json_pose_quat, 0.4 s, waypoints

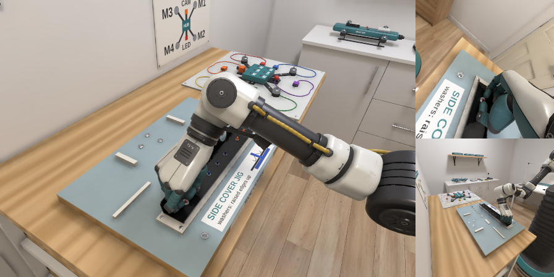R 489 -256 39, 10 -3 -99, 27 96 0, 3, tips 18 33 106, 18 58 108, 7 45 63, -10 43 56, -22 42 51. Base. Camera 337 51 459, 26 -75 -61, -93 -36 4
{"arm": {"position": [0.489, -0.256, 0.039], "rotation": [0.054, 0.137, 0.989, -0.009], "gripper": 0.003, "thumb": [0.018, 0.033, 0.106], "index": [0.018, 0.058, 0.108], "middle": [0.007, 0.045, 0.063], "ring": [-0.010, 0.043, 0.056], "little": [-0.022, 0.042, 0.051]}, "base": [0.000, 0.000, 0.000]}

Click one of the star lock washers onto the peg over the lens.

{"arm": {"position": [0.490, -0.257, 0.043], "rotation": [0.098, 0.137, 0.986, -0.015], "gripper": 0.005, "index": [0.017, 0.061, 0.108], "middle": [0.007, 0.045, 0.069], "ring": [-0.010, 0.041, 0.062], "little": [-0.021, 0.040, 0.056]}, "base": [0.000, -0.001, 0.000]}
